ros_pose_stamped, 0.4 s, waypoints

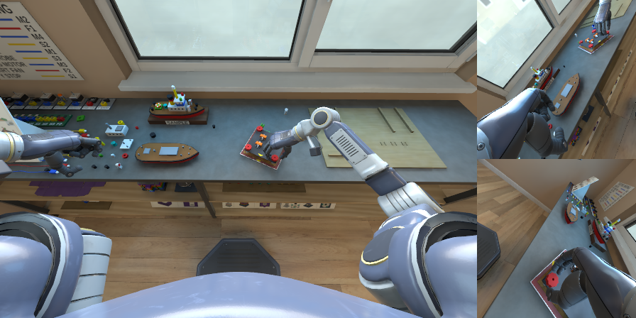R 482 -155 59, 0 0 -100, 12 99 0, 34, tips 15 22 124, 24 71 125, 7 71 125, -10 41 66, -21 39 59. L 344 420 232, 0 -1 -100, -88 48 0, 21, tips 17 -22 107, 17 -72 108, 6 -43 74, -10 -40 66, -21 -39 60. Base. Head 0 57. Camera 102 0 632, 54 0 -84, 0 -100 0
right_pose: {position: {x: 0.4820, y: -0.1547, z: 0.0586}, orientation: {x: 0.061, y: 0.998, z: -0.002, w: 0.000}}
right_gripper: {position: 0.0336}
right_thumb: {thumb_x: 0.0149, thumb_y: 0.0224, thumb_z: 0.1241}
right_index: {index_x: 0.0236, index_y: 0.0711, index_z: 0.1249}
right_middle: {middle_x: 0.0066, middle_y: 0.0710, middle_z: 0.1251}
right_ring: {ring_x: -0.0097, ring_y: 0.0405, ring_z: 0.0659}
right_little: {little_x: -0.0214, little_y: 0.0393, little_z: 0.0592}
left_pose: {position: {x: 0.3442, y: 0.4199, z: 0.2322}, orientation: {x: 0.508, y: -0.861, z: 0.002, w: 0.002}}
left_gripper: {position: 0.0205}
left_thumb: {thumb_x: 0.0170, thumb_y: -0.0222, thumb_z: 0.1066}
left_index: {index_x: 0.0167, index_y: -0.0720, index_z: 0.1075}
left_middle: {middle_x: 0.0061, middle_y: -0.0434, middle_z: 0.0742}
left_ring: {ring_x: -0.0097, ring_y: -0.0402, ring_z: 0.0663}
left_little: {little_x: -0.0214, little_y: -0.0391, little_z: 0.0597}
base: {forward: 0.0000, left: 0.0000, turn_left: 0.000}
head: {pan: 0.000, tilt: 1.000}

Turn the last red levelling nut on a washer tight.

right_pose: {position: {x: 0.4824, y: -0.1538, z: 0.0595}, orientation: {x: -0.382, y: 0.924, z: 0.000, w: 0.003}}
right_gripper: {position: 0.0334}
right_thumb: {thumb_x: 0.0151, thumb_y: 0.0221, thumb_z: 0.1241}
right_ring: {ring_x: -0.0097, ring_y: 0.0406, ring_z: 0.0658}
right_little: {little_x: -0.0212, little_y: 0.0394, little_z: 0.0592}
left_pose: {position: {x: 0.3441, y: 0.4203, z: 0.2321}, orientation: {x: 0.508, y: -0.861, z: 0.002, w: 0.002}}
left_gripper: {position: 0.0206}
left_thumb: {thumb_x: 0.0173, thumb_y: -0.0225, thumb_z: 0.1067}
left_index: {index_x: 0.0167, index_y: -0.0721, index_z: 0.1076}
left_middle: {middle_x: 0.0061, middle_y: -0.0432, middle_z: 0.0747}
left_ring: {ring_x: -0.0098, ring_y: -0.0405, ring_z: 0.0667}
left_little: {little_x: -0.0211, little_y: -0.0384, little_z: 0.0589}
